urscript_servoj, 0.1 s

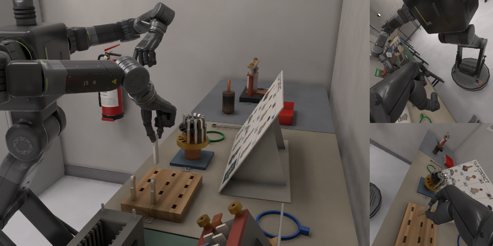R joints 106 69 -110 110 109 -49 -27, 428 -247 1054, 0 0 -100, 50 87 0, 3, tips 15 34 124, 16 60 125, 6 44 67, -10 40 59, -21 40 54. L joints 92 54 -75 108 130 -89 -62, 338 169 1151, 0 0 -100, 51 86 0, 30, tips 16 -16 107, 16 -78 108, 6 -43 74, -10 -40 66, -21 -39 59. Torso joints 372. Base. Camera 554 -1136 1430, -5 93 -36, 100 5 -1
servoj([1.8546, 1.1976, -1.9231, 1.9163, 1.9091, -0.8557, -0.4671]) # right
rq_move(246) # right
set_thumb([0.015, 0.034, 0.124]) # right
set_index([0.016, 0.060, 0.125]) # right
set_middle([0.006, 0.044, 0.067]) # right
set_ring([-0.010, 0.040, 0.059]) # right
set_little([-0.021, 0.040, 0.054]) # right
servoj([1.6058, 0.9462, -1.3109, 1.8783, 2.2622, -1.5489, -1.0860]) # left
rq_move(177) # left
set_thumb([0.016, -0.016, 0.107]) # left
set_index([0.016, -0.078, 0.108]) # left
set_middle([0.006, -0.043, 0.074]) # left
set_ring([-0.010, -0.040, 0.066]) # left
set_little([-0.021, -0.039, 0.059]) # left
set_torso([0.372])
set_base([0.000, 0.000, 0.0000])

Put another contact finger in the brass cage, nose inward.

servoj([1.9516, 1.1152, -1.9472, 1.9922, 1.6319, -0.8326, 0.1204]) # right
rq_move(255) # right
set_thumb([0.017, 0.050, 0.118]) # right
set_index([0.018, 0.045, 0.119]) # right
set_middle([0.006, 0.044, 0.064]) # right
set_ring([-0.010, 0.041, 0.057]) # right
set_little([-0.021, 0.041, 0.052]) # right
rq_move(176) # left
set_middle([0.006, -0.043, 0.073]) # left
set_little([-0.021, -0.039, 0.060]) # left
set_base([0.000, 0.000, -0.0001])
